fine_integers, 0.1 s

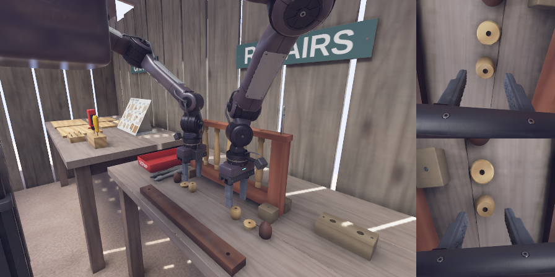R 428 -193 68, -1 0 -100, -100 7 1, 52. L 446 35 68, 0 0 -100, 100 -7 0, 52. Base. Camera -38 -539 406, 68 69 -25, 71 -71 0
42831,-19303,6785,21407,-22950,-76,5236,44553,3453,6795,-22948,-21402,-24,5236,0,0,0

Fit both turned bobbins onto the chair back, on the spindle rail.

42841,-19292,6098,21425,-22982,-42,5236,44570,3447,6020,-22964,-21427,-53,5236,2,10,-1
